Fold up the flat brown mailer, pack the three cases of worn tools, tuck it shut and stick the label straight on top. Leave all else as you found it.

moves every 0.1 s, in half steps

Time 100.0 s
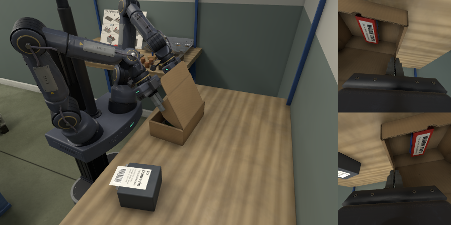C535 R489623429553579469556495583002e390547421 L514622475555579472539505592003e445551556

R489514508492498483500 L487514504490500484500
R491510505495500489500 L491510503492500489500
R496506504496500493500 L493506501496500493500
R497502503 L496504501497500497500
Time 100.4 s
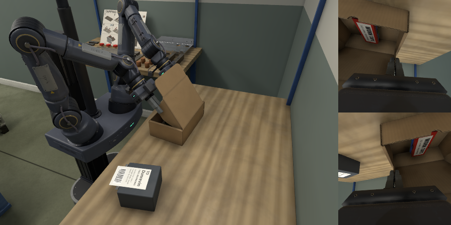C535 R487626430562570464555494583002e389547422 L512626476564570467540506591003e444552559

hold
L497500500
hold
R499500501500500500518
hold
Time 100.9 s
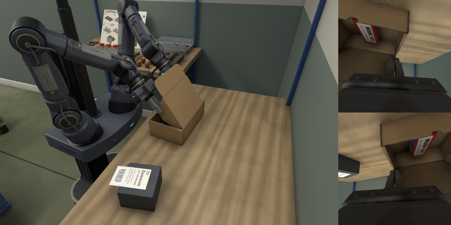C535 R487626430563569464555494583002e389547422 L512626476564569467540507591003e443552559

hold
hold
hold
hold
